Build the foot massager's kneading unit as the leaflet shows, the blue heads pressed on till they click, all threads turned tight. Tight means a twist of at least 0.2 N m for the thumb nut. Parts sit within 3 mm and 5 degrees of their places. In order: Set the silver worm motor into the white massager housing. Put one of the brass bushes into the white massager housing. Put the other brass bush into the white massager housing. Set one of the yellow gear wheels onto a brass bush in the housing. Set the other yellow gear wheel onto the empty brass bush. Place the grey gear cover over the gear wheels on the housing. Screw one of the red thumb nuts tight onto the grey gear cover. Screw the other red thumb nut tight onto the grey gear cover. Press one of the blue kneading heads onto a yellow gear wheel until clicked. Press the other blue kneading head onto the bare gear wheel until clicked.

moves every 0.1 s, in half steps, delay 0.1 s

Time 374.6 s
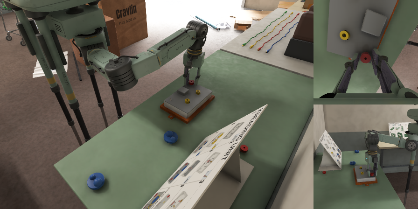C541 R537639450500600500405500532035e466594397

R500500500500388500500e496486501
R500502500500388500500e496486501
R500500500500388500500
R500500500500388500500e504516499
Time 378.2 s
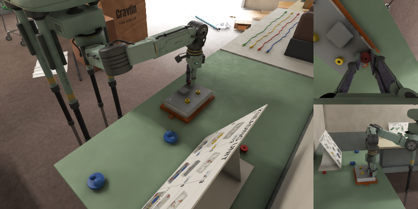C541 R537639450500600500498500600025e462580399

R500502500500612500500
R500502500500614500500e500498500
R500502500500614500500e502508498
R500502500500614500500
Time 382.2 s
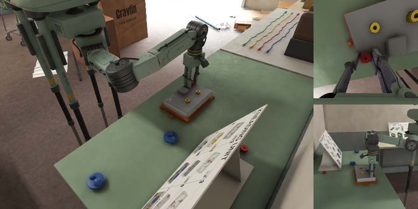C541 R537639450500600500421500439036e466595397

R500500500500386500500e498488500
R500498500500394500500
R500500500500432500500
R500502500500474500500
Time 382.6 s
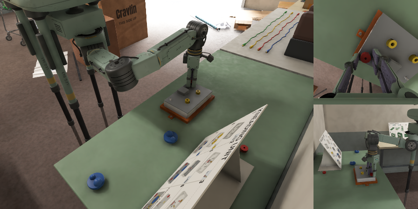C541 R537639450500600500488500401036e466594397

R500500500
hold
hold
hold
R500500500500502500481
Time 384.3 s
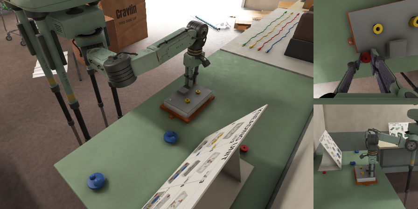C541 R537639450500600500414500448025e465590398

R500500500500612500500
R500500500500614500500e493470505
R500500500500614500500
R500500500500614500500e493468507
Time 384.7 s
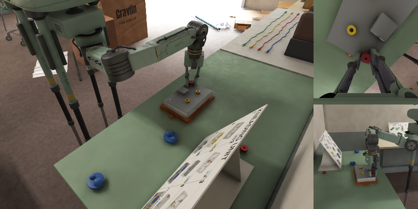C541 R537639450500600500403500525025e464585398

R500500500500612500500
R500500500500612500500e496486503
R500500502500612500500e500500500
R500500502500612500500
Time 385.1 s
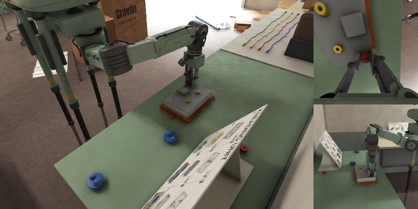C541 R537639450500600500451500587025e462580399

R502502502500614500500e502506500
R502502500500612500500
R502502500498612500500e502498502
R502502500498614500500e502506498
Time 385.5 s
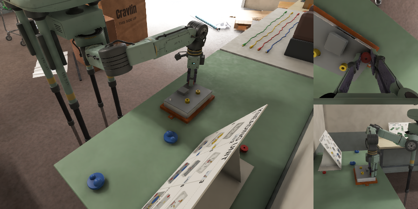C541 R537639450500600500528500596025e462580399

R502502500500610500500
R502502500500612500500
R502502500498614500500e502502500
R502502500498614500500
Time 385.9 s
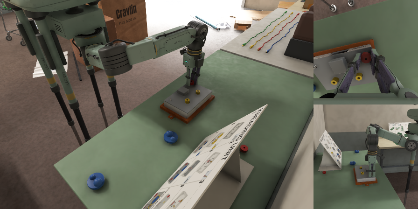C541 R537639450500600500588500547025e462579399

R502502500500614500500
R502502500500614500500e500498502
R502502498500606500500
R502502498500566500500
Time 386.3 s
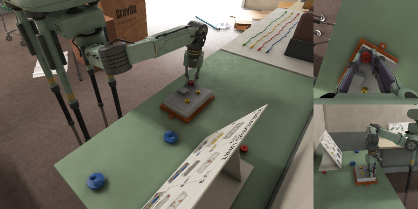C541 R537639451500600500595500469025e462579399

hold
hold
R502502500500500500500
hold
R502502500500500500510
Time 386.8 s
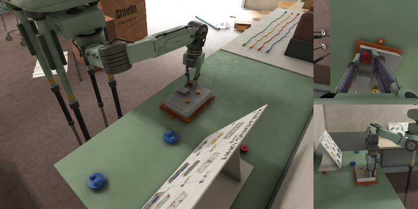C541 R537639450500600500587500451025e462579400

hold
R500500500500498500500
hold
R498500500500490500500
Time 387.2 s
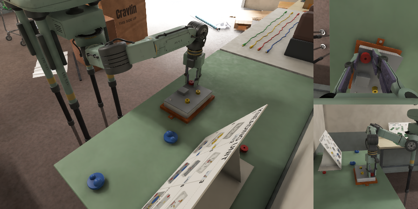C541 R537639450500600500587500451035e462579400

R500500500500454500500
R500500500500414500500
R500500500500394500500e507530493
R500502500500386500500
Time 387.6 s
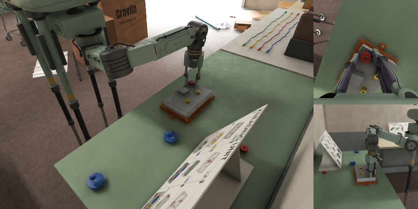C541 R537639450500600500600500490035e463582399

R500500500500390500500e508524497
R500500500500388500500
R500500500498390500500e506522497
R500500500498386500500
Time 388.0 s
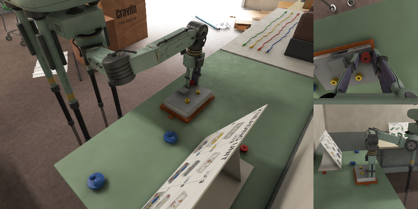C541 R537639450500600500577500564035e464588398

R500500500500386500500e506520499
R500500500500388500500
R500500500500388500500e506518499
R500500502500388500500
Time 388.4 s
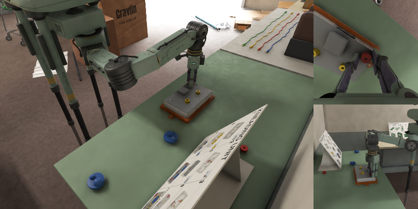C541 R537639450500600500507500600035e465592397

R502500500500388500500e504516499
R500502500500388500500e498488500
R500500500500388500500e496482501
R500498500500388500500
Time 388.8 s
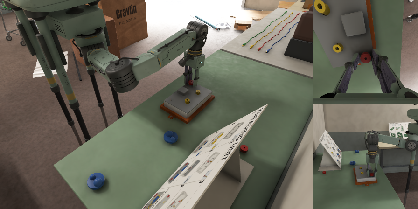C541 R537639450500600500433500574035e466594397

R500500500500388500500e504516499
R500502500500388500500e502508500
R500500500500388500500e496486501
R500500500500390500500e498488500
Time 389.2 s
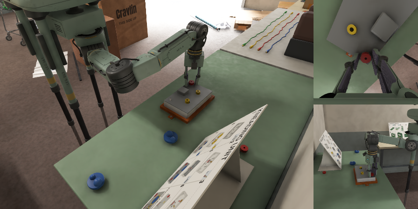C541 R537639450500600500400500504035e466595397

R500500500500388500500
R500500500500388500500e502516498
R500500500500386500500e496490499
R500500500500388500500e494484499
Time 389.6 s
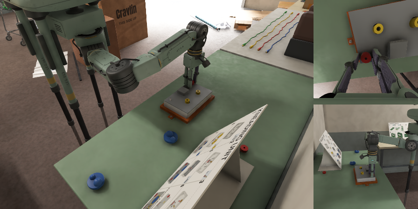C541 R537639450500600500428500431035e466595397

R500500500500390500500
R500500500500394500500e504514499
R500500500500430500500
hold
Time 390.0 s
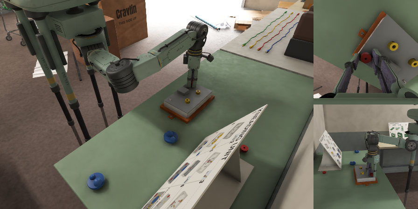C541 R537639450500600500494500400035e466595397

hold
hold
R500500500500502500482
hold
R500500500500502500500
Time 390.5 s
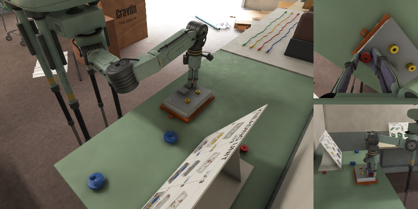C541 R537639450500600500499500400034e466595397

R500500500500502500500
R500500500500502500500
R500500500500510500500
R500500500500548500500e498492500
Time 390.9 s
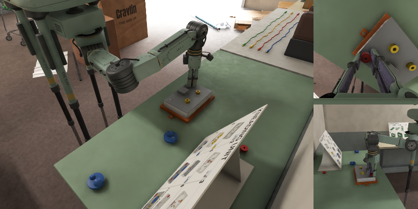C541 R537639450500600500498500400026e466595397

R500500500500590500500e496484501
R500500500500612500490e494478501
R500500500500614500500
R500500500500616500500e494476501
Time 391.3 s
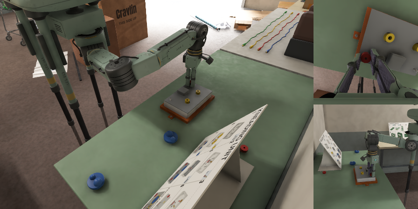C541 R537639450500600500448500415025e465593397

R500500500500616500500
R500500500500618500500e492472503
R500500500500618500500
R500500500500618500500e492470503
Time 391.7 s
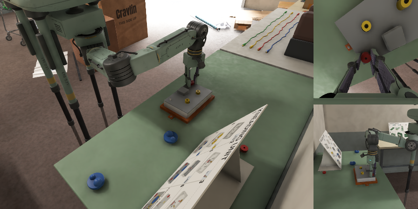C541 R537639450500600500402500481025e464588398

R500500500500618500500
R500500500500614500500e493468505
R500500500500614500500
R500502500500616500500e496486503
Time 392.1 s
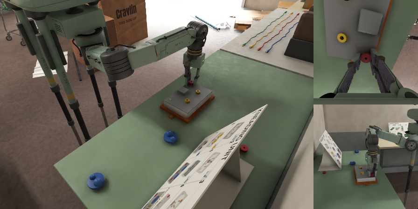C541 R537639450500600500420500560025e463582399

R500502500500618500500e500500500
R500502500500616500500
R500502500500616500500e500498502
R500502500500616500500e500502500
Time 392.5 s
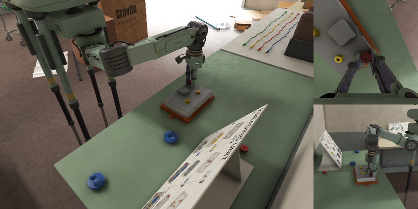C541 R537639450500600500479500598025e462580399

R500502500500614500500
R500502502500618500500e502504500
R500502502500612500500
R500502502500580500500
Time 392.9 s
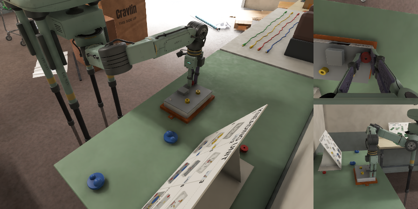C541 R537639450500600500567500574025e462580399

R500502500500548500500
R500502500500530500500
R500502500500526500500
R502502500500526500500e504512497
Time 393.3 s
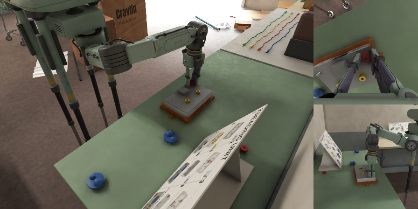C541 R537639450500600500592500540025e462579400

R502502500500526500500e507526493
R502502500500528500500
R502502500500526500500
R500502500500520500500
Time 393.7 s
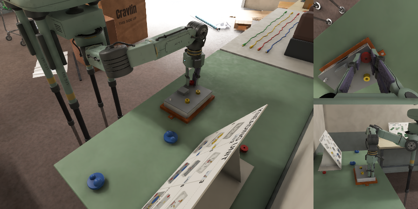C541 R537639450500600500597500522025e463581399

R502502500500514500500
R502500500500512500500
R502500500500510500500
R502500500500510500500
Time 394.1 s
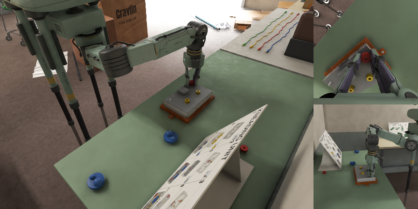C541 R537639450500600500599500512025e462581399

R502500500500510500500
R502500500500510500500
R500500500500498500500
hold
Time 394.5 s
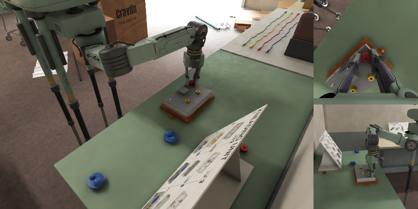C541 R537639450500600500600500507025e462581399

hold
hold
hold
R500500500500498500516
hold
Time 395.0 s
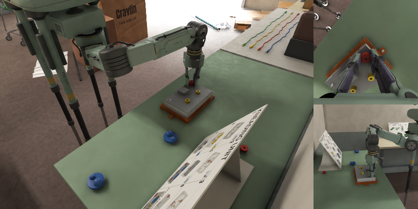C541 R537639450500600500600500507025e462581399

hold
hold
hold
hold
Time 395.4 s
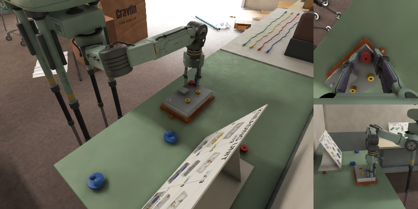C541 R537639450500600500600500508041e462581399

R500492500
R502474500
R507458493500502498500
R521450482499506492500
R535454469497512484500
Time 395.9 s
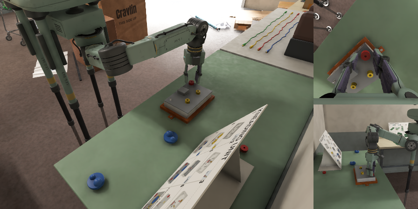C541 R537635450501600500600499508041e462579399

R551468457496518478500e491500495
R558484449496522476500e496520490
R563494444496524474500
R564496446495522472500
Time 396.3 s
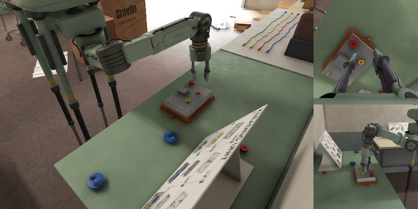C541 R547628442514599497599486497041e461579399

R560496447495520472500
R558500449498520474500
R553502454498520476500e495506495
R544504462499516480500e495502497
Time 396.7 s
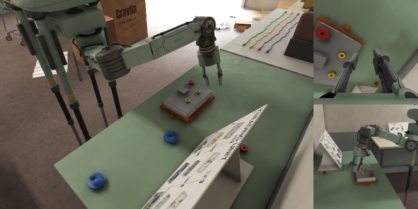C541 R559627431531595491593468482041e460582397

R532502472497510484500
R521502482498506490500
R511500492499504494500
hold
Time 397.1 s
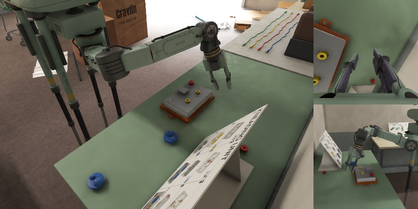C541 R567628425540591487587458475041e460583397

hold
hold
B503499500
B514495500
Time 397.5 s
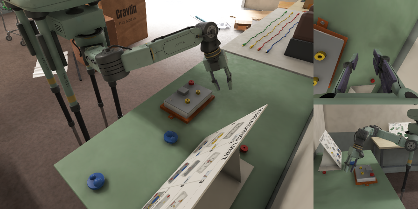C541 R567627424541590487586457474041e460583397

B529490499
B544485499
B551483498
B552482499
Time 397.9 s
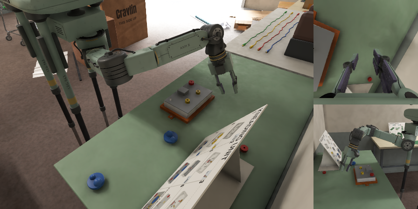C541 R570627417541590486586457474041e464583387

B544485499
R498498502 B533489499
B516495499
hold
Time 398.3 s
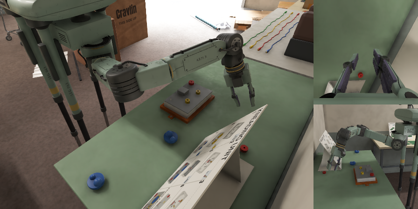C541 R581628396541590487586457474041e474583369

hold
hold
hold
hold
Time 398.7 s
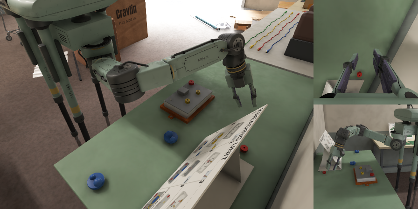C541 R582627396541590486586457474041e474583369

hold
hold
hold
R498500490496504503500
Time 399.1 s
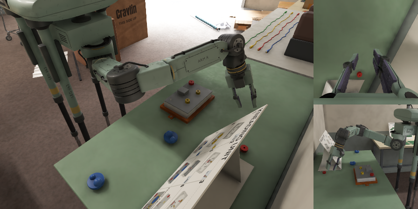C541 R582628396541590486586457474041e474583369

R499500480491510506500
R498502468486516511500
R497504460482520513500
R494508452483522517500
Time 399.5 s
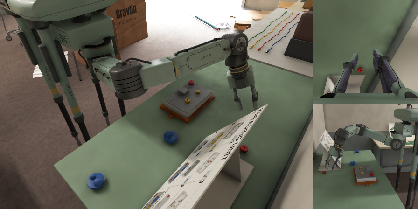C541 R581628391534591477586460470041e476581370

R493510448485524521500
R492510444488526526500
R495512446491526528500e547494536
R493514446495526527500
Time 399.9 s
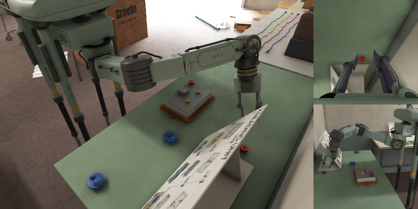C541 R580630381518592465586468460041e483579376

R493516446501524526500
R493518446509524527500
R495522448512524524500
R496526452515522518500
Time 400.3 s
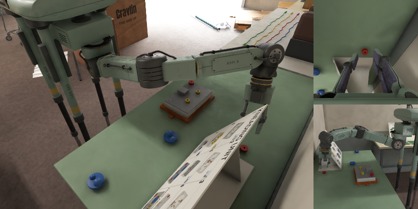C541 R579633370493593465582485445041e493582383

R495532460516520511500
R495534472513514504500
R498532486
R499518496502500498500
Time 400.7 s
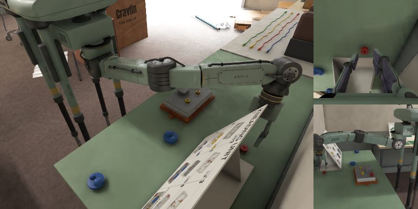C541 R577640362480595478574500433041e501589388

hold
R502500500500500500500
hold
hold
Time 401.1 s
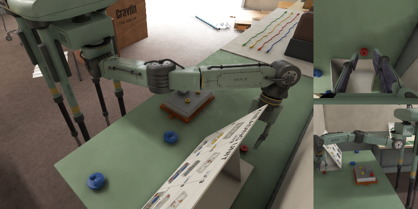C541 R578641362480596478574500433041e500590387

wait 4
R500498500
hold
hold
hold
R492508499
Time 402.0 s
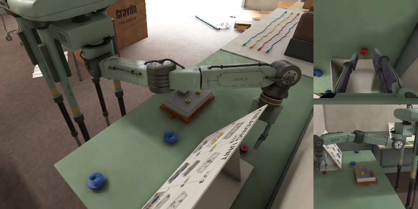C541 R578641362480596478574500433041e500590387

R484518499
R483532497e480504477
R489538496
R495532497
